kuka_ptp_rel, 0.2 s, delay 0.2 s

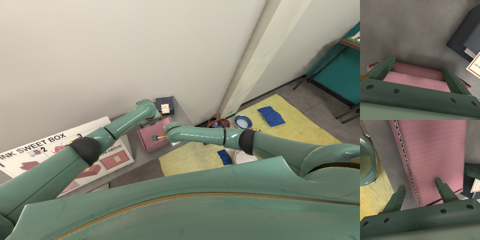R joints 35 14 -78 87 40 -81 -12, 385 10 882, 37 13 -92, 87 31 39, 70. L joints 44 9 -65 58 55 -85 -87, 498 109 878, 22 7 -97, 34 -94 1, 110. Torso joints 505. Base. Head -10 58. Camera 80 7 1530, 53 -10 -84, -17 -98 1

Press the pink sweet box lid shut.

R: PTP_REL {A1 0.26, A2 0.38, A3 0.67, A4 1.89, A5 1.21, A6 -2.18, A7 0.56}
L: PTP_REL {A1 -0.48, A2 0.32, A3 -0.11, A4 1.11, A5 -0.14, A6 -0.50, A7 0.80}
